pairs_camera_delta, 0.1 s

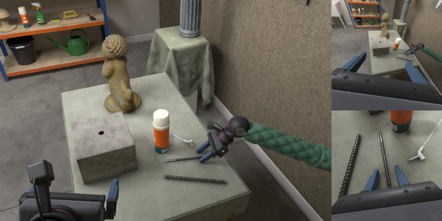R 149 193 1212, -68 62 39, -12 -62 77, 43. L -152 132 506, -4 -21 98, 100 7 6, 110. Camera 925, -1 -78 -63

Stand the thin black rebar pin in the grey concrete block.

R: position x=+0 y=+1 z=+1 rotation rx=+0.0 ry=+0.1 rz=+0.0 grip=-40 | L: position x=-1 y=+0 z=+0
